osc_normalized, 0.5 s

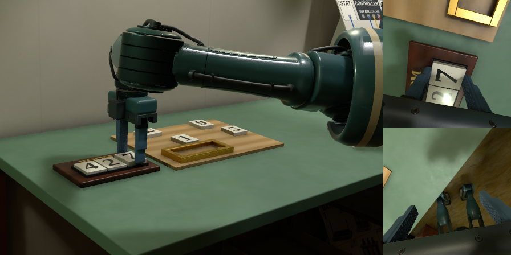R 416 4 280, 0 0 -100, 0 -100 0, 110. L 279 590 34, 0 0 -100, -77 -64 0, 55. Base. Camera -773 468 385, 96 0 -27, 1 -100 5

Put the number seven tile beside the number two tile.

[0.000, 0.000, 0.000, 0.000, 0.000, 0.000, -1.00, 0.000, 0.001, -0.022, 0.000, 0.000, -0.014, -0.20, 0.000, 0.000, 0.000]
